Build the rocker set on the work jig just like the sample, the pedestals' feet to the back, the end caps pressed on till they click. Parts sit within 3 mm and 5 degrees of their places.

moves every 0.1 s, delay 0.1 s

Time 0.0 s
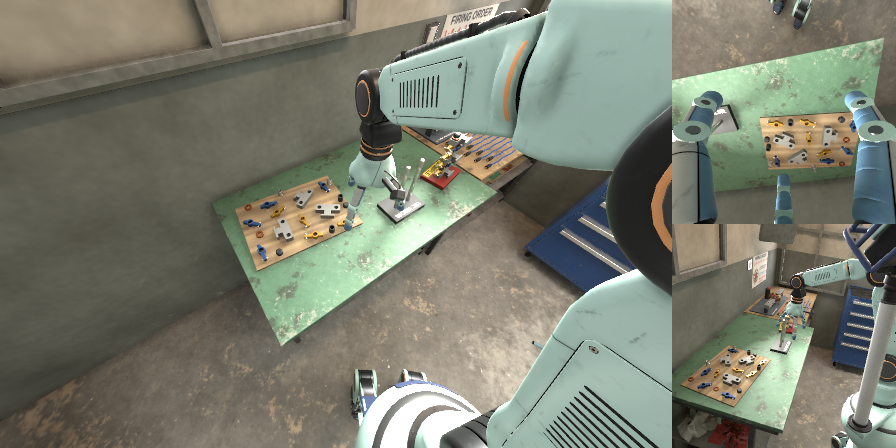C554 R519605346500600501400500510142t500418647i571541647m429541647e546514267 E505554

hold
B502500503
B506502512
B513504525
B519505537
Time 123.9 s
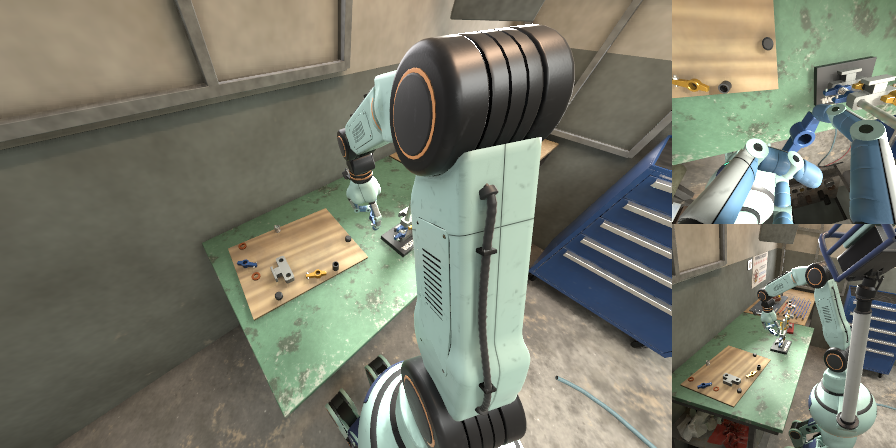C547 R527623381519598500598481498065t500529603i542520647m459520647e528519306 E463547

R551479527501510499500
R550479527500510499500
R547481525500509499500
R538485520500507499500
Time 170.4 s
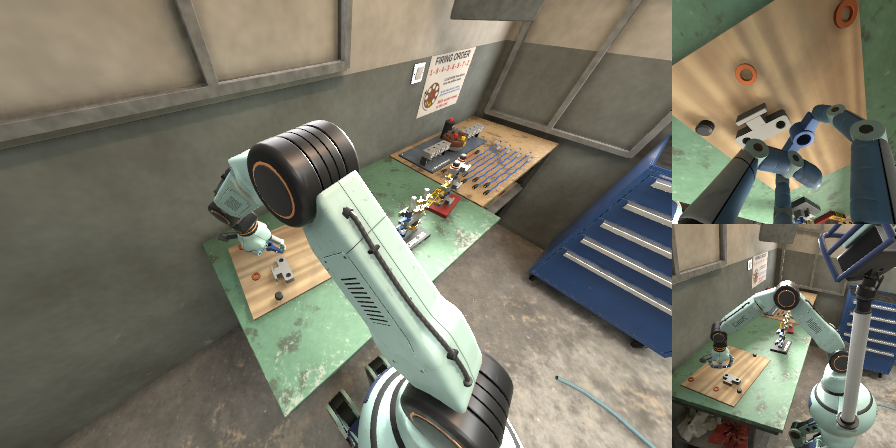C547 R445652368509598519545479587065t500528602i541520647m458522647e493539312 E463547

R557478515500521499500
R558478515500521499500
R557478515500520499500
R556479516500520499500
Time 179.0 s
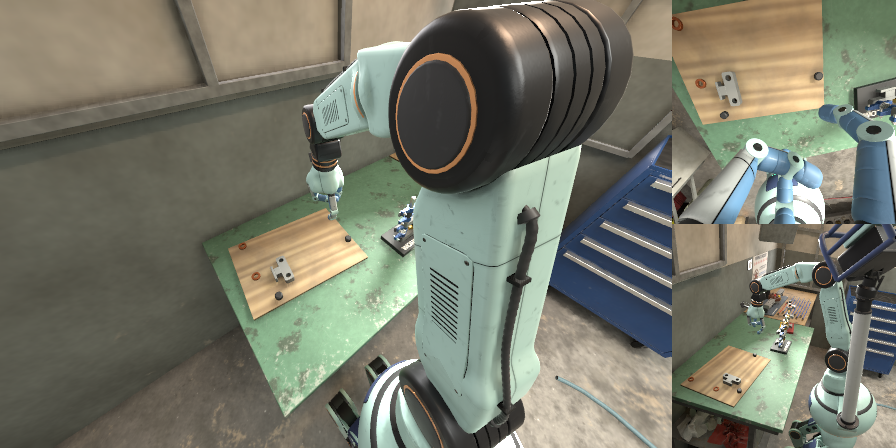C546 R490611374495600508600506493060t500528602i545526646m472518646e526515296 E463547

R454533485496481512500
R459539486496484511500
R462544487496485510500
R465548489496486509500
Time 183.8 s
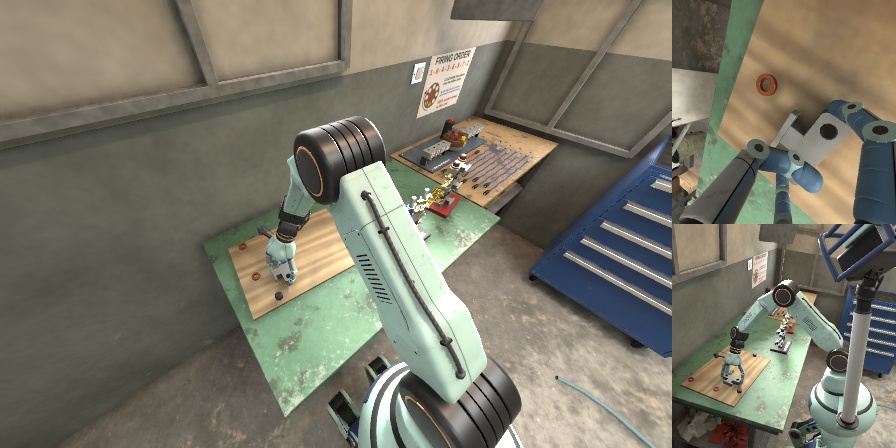C547 R447667358463591479578542546090t500527598i554532646m439532646e502544325 E463547

R500486500
R502473502500501500500
R516466508500505500500
R531465515500510500500
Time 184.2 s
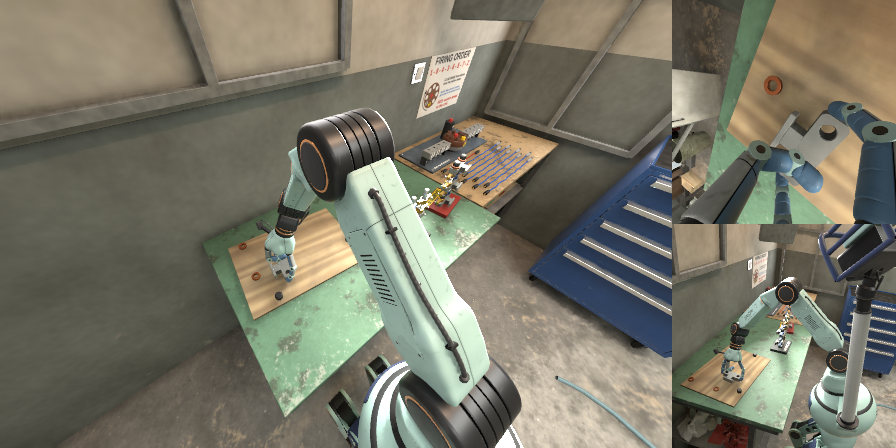C547 R448659359463591479579542544090t500527598i553532646m438532646e504540323 E463547

R541468521500515500500
R547472523500517499500
R550473524500518499500
R550473525500518499500
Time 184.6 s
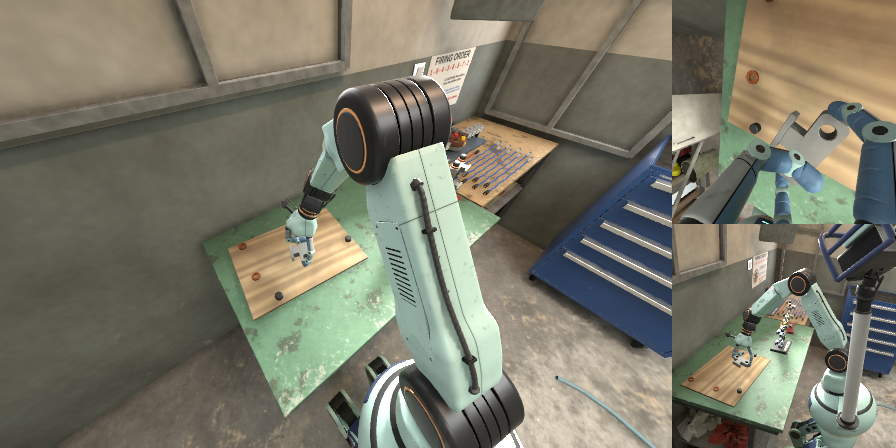C547 R467646368459591489587542525090t500527598i553532646m438532646e515530318 E463547

R549473525500518499500
R549473525499518499500
R549474525500517500500
R550474526500518500500
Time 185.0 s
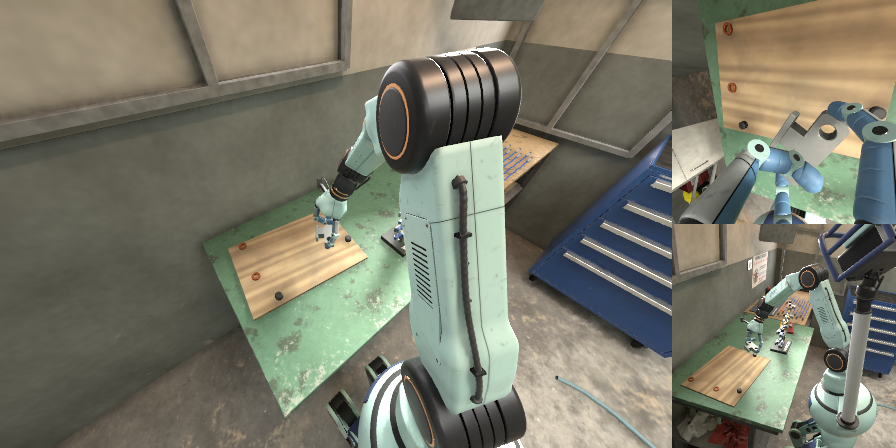C547 R489634380457591500591543500091t500527598i553532646m438532646e526524313 E463547

R549473526500518499500
R549474525500517499500
R549474525500517499500
R549474524500518499500
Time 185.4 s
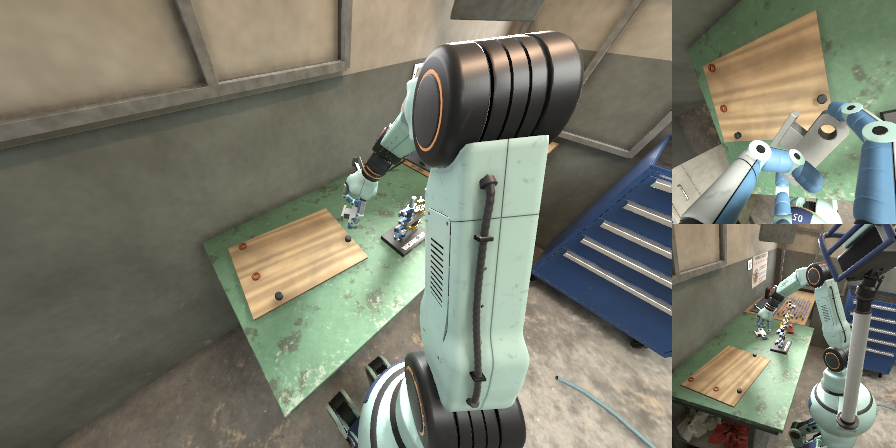C547 R511622391459590511587543476090t500527598i553532646m438532646e534520310 E463547

R551475522500519499500
R553477519500519499500
R555480516500518499500
R556483513500518499500
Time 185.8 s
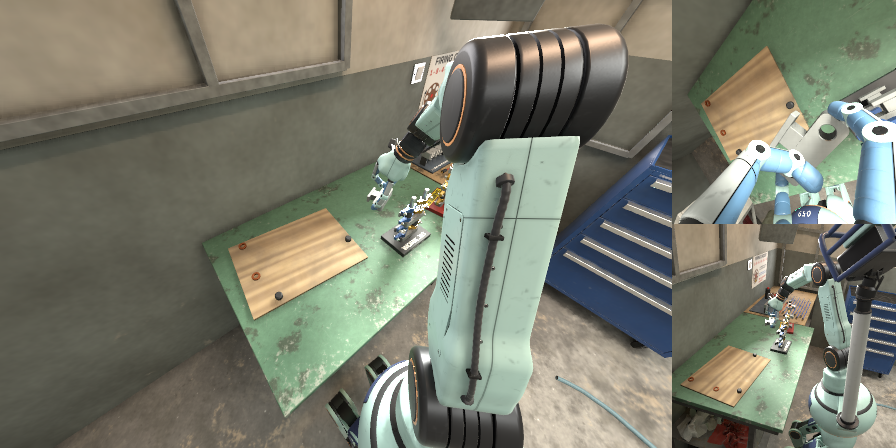C547 R534612401464591522577542452091t500527598i553532646m438532646e540519309 E463547

R558485509500519500500
R556488505500518499500
R546492501500515499500
R534495500500511499500
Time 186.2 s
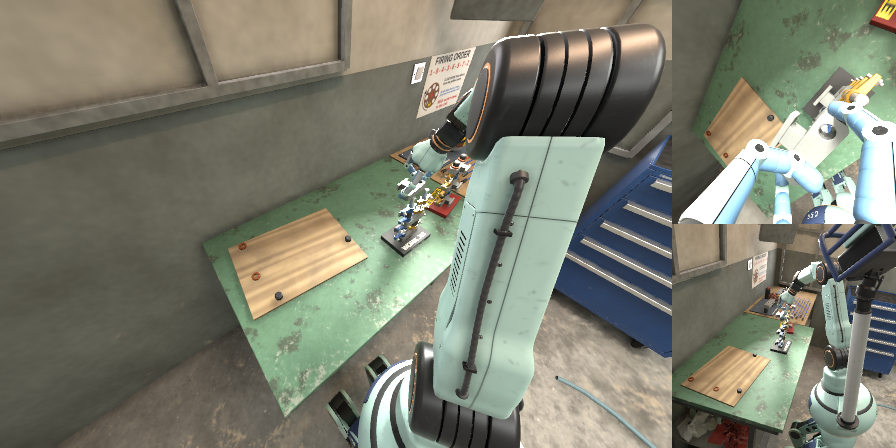C547 R559606404471591531561542433091t500527598i553532646m438532646e546519309 E463547

R518497500
R506499500500502499500
hold
hold
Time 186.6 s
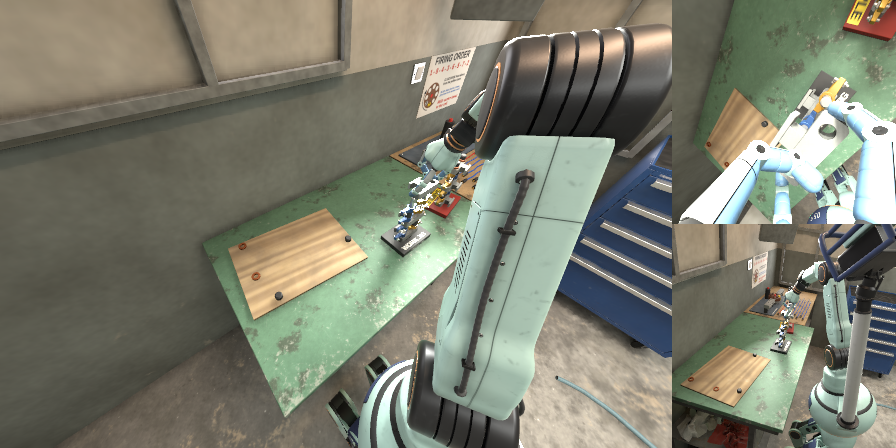C547 R566605404474591533556542429090t500527598i553532646m438532646e548519309 E463547

hold
hold
R502504509500511500500
R505508519501522501500
R506511523501527501500
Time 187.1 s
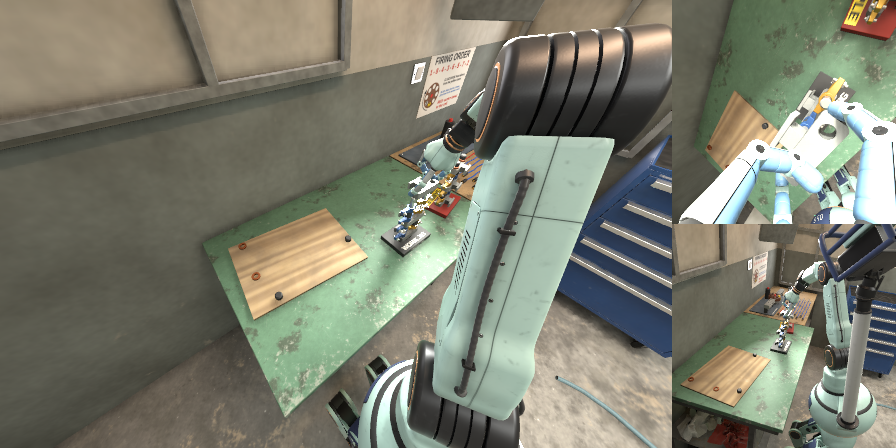C546 R567606406476591535551542425091t500527598i553532646m438533646e548520309 E463547

R506513522501527501500
R503513514501517500500
R501511505501507500500
R500507500
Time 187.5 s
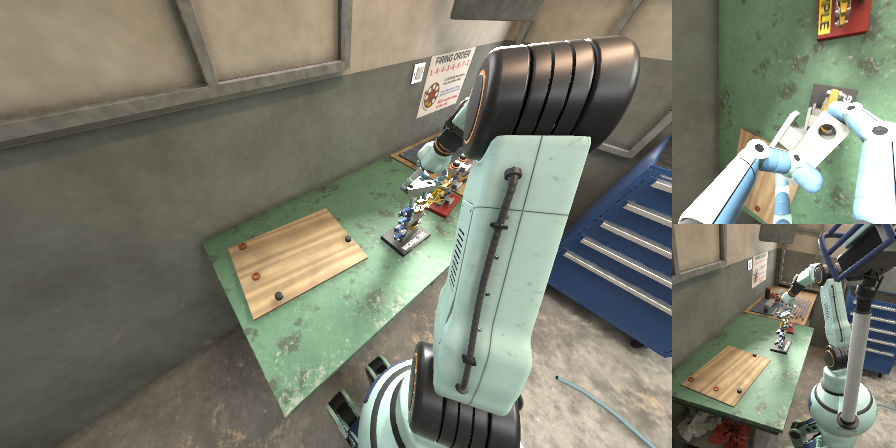C547 R569611415488590542522544413091t500527598i553532646m438533646e548522313 E463547

hold
hold
hold
R500511500
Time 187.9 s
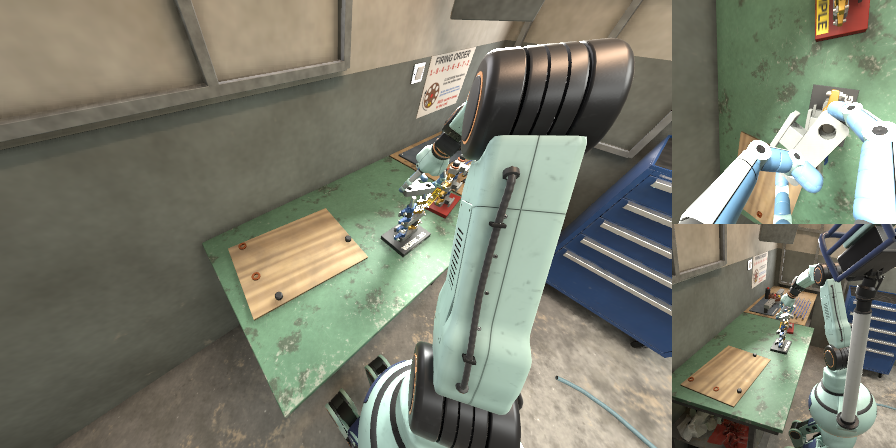C547 R569613415489589543521545413090t500527598i553532646m438533646e548522314 E463547

R501521500
R501521500
R500515499
R500507499
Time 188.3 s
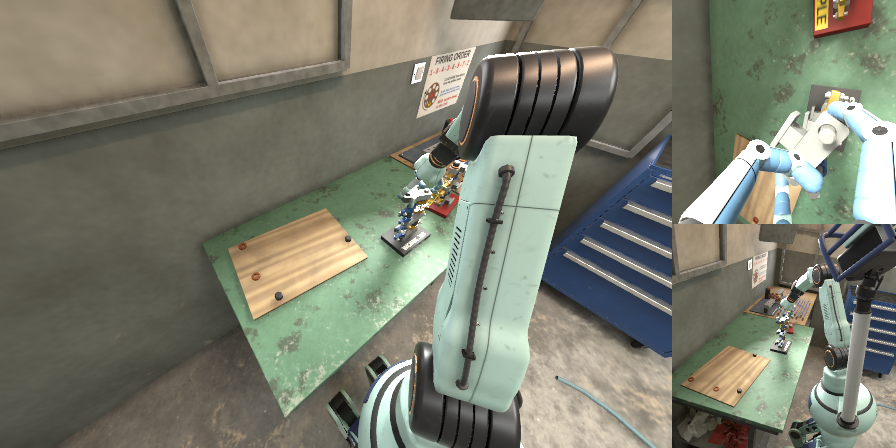C547 R569621415489590543521544413091t500527598i553532646m438533646e548524316 E463547

R500501500
R500500500
hold
Rt500500502i507504500m498501501
Ri509505500m501499503
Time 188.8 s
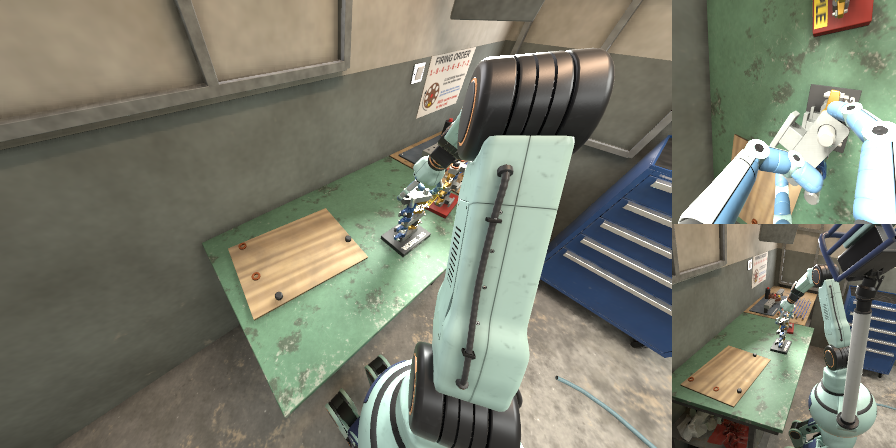C547 R569622415489590543521544413090t500527598i553532646m437533646e549524317 E463547

Rt500500499i510506499m503498503
R500501500i508505499m503498503
Rt500499498i502501500m500500502
Ri499499500m497503500
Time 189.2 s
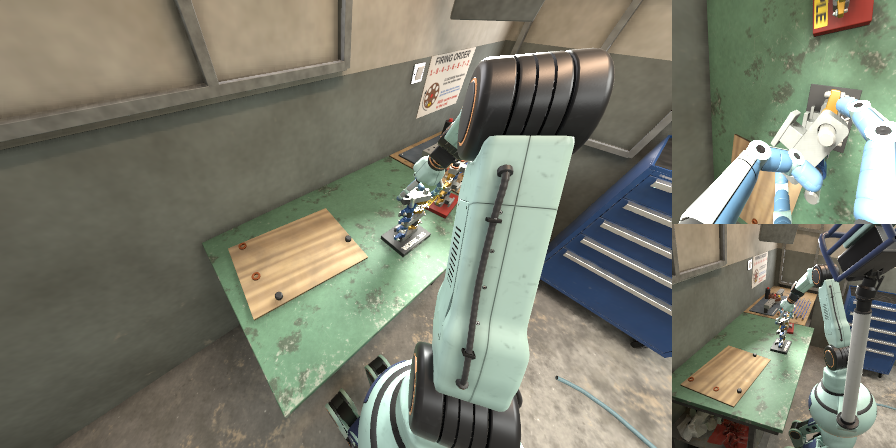C547 R569622415489590543521544413098t500527598i562537646m437532648e549524317 E463547

Rm492507498
Rm492506496
Rm495504498
Rt500501501i500499501m499502499
